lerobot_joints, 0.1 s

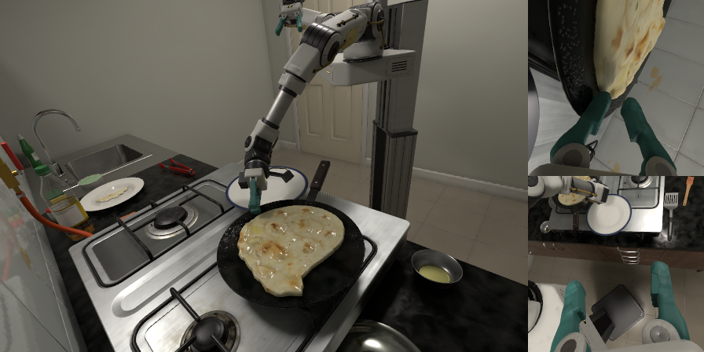R joints 52 77 126 141 103 -65 36, 292 60 536, 30 61 -73, 90 -44 0, 72. L joints 51 90 25 61 48 -57 -134, 465 626 171, 11 89 -45, 5 44 89, 13. Torso joints 889. Camera 390 1150 534, 7 -88 -47, -99 0 -15
{"right_j1.pos": 51.9, "right_j2.pos": 76.8, "right_j3.pos": 126.2, "right_j4.pos": 141.0, "right_j5.pos": 102.7, "right_j6.pos": -64.7, "right_j7.pos": 36.3, "right_grip.pos": 100, "left_j1.pos": 50.9, "left_j2.pos": 89.6, "left_j3.pos": 25.2, "left_j4.pos": 60.7, "left_j5.pos": 48.3, "left_j6.pos": -56.8, "left_j7.pos": -133.5, "left_grip.pos": 18, "t1.pos": 888.9}

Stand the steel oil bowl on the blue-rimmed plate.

{"right_j1.pos": 52.0, "right_j2.pos": 76.8, "right_j3.pos": 126.2, "right_j4.pos": 141.0, "right_j5.pos": 102.7, "right_j6.pos": -64.7, "right_j7.pos": 36.3, "right_grip.pos": 100, "left_j1.pos": 50.7, "left_j2.pos": 87.7, "left_j3.pos": 25.3, "left_j4.pos": 64.9, "left_j5.pos": 48.2, "left_j6.pos": -59.0, "left_j7.pos": -131.7, "left_grip.pos": 18, "t1.pos": 888.8}
